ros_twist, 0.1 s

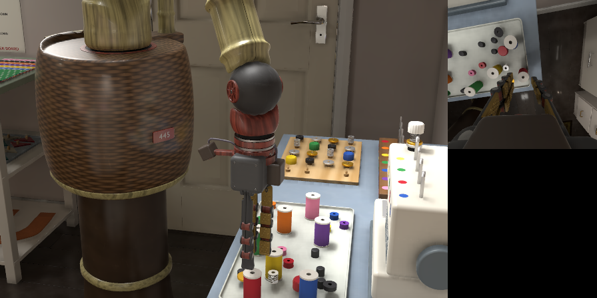R 658 -157 102, 0 0 -100, 47 -88 0, 44. Base. Camera 1300 -800 608, -70 63 -34, 67 74 -1

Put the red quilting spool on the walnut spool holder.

twist: {linear: {x: 0.001, y: -0.004, z: -0.037}, angular: {x: 0.00, y: 0.00, z: 0.04}}
gripper: {position: 0.044}
cmd_vel: {linear: {x: 0.000, y: 0.000}, angular: {z: 0.00}}
